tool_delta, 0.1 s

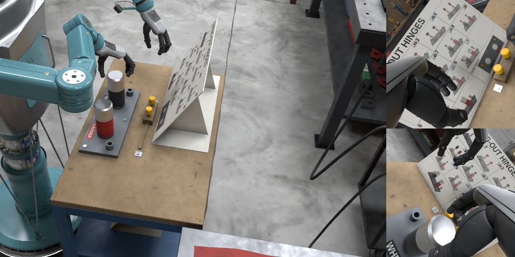R -188 963 1211, 0 100 0, 96 0 28, 68, tips 15 5 124, 21 88 126, 4 88 126. L -62 939 1334, 0 100 0, -81 0 58, 38, tips 15 -21 125, 21 -73 126, 4 -73 125. Base. Camera 1123, 6 71 71, 100 -8 0

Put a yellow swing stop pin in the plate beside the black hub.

R472496474500500500502t500499500i500502500m500500500 L533474530500500505501t500500500i500500500m500500500 B500500500
